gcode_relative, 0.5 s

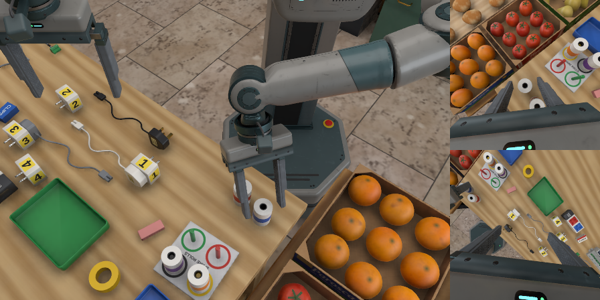R 526 -517 296, 0 0 -100, 0 -100 0, 128. L 638 -178 67, 42 15 -90, 34 -94 0, 66. Camera 988 -252 788, -56 -1 -83, -1 100 0

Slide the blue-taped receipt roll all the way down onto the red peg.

T2 G91 G1 X0.2 Y0.8 Z-22.6
